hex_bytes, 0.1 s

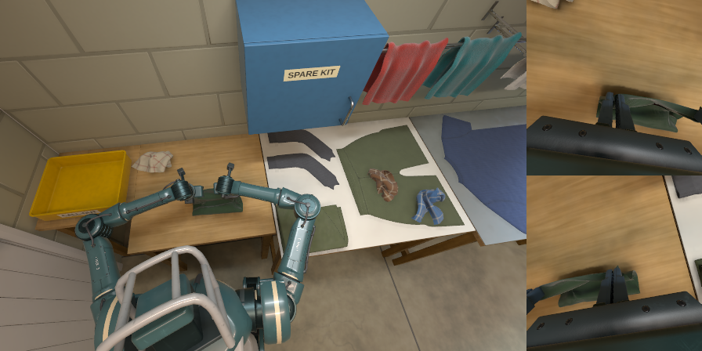R -129 964 467, -4 93 38, 99 0 10, 2. L -287 971 446, -5 93 36, 99 1 10, 7. Base. Camera 1080, 2 87 49, 100 -2 0

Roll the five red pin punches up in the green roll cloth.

7288027C8801868800FDE73A8007DE7F8870807EEE800800800
